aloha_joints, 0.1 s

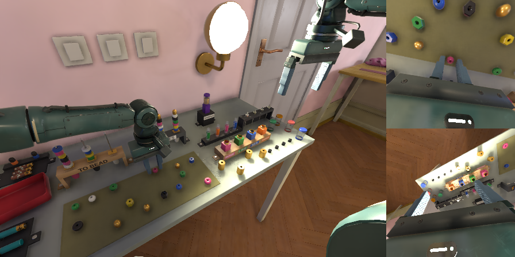R joints -23 126 27 82 -57 94 -171, 439 -445 1032, 0 0 -100, 0 100 0, 110. L joints 97 8 -108 78 100 -75 81, 490 -8 787, 1 0 -100, -23 97 0, 27. Torso joints 265. Base. Camera 113 -26 1208, 77 -24 -59, -30 -96 0
[1.684, 0.140, -1.879, 1.354, 1.745, -1.307, 1.411, 0.25, -0.403, 2.205, 0.475, 1.426, -0.998, 1.639, -2.989, 1.00, 0.265, 0.000, 0.000, 0.000]

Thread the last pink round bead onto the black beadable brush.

[1.668, 0.137, -1.886, 1.350, 1.731, -1.295, 1.413, 0.25, -0.403, 2.205, 0.474, 1.426, -0.998, 1.639, -2.989, 1.00, 0.265, 0.000, 0.000, 0.000]
